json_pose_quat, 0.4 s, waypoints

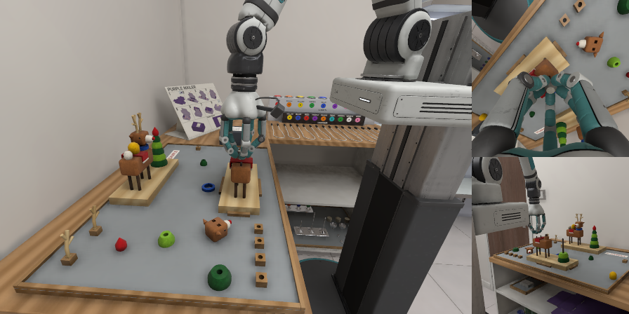R 453 163 1048, 0 1 -100, 99 -11 0, 17, tips 0 -15 147, 15 -5 146, 10 14 147, -11 14 147, -15 -5 146. Base. Camera 444 677 1249, 4 -92 -39, -100 -6 3
{"arm": {"position": [0.453, 0.163, 1.048], "rotation": [0.002, -0.745, -0.667, -0.004], "gripper": 0.017, "thumb": [0.000, -0.015, 0.147], "index": [0.015, -0.005, 0.146], "middle": [0.010, 0.014, 0.147], "ring": [-0.011, 0.014, 0.147], "little": [-0.015, -0.005, 0.146]}, "base": [0.000, 0.000, 0.000]}

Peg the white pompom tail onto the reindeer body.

{"arm": {"position": [0.453, 0.162, 1.044], "rotation": [0.001, -0.745, -0.667, -0.002], "gripper": 0.002, "thumb": [0.000, -0.003, 0.140], "index": [0.001, -0.001, 0.138], "middle": [0.000, 0.000, 0.137], "ring": [0.000, 0.000, 0.137], "little": [-0.002, 0.001, 0.138]}}
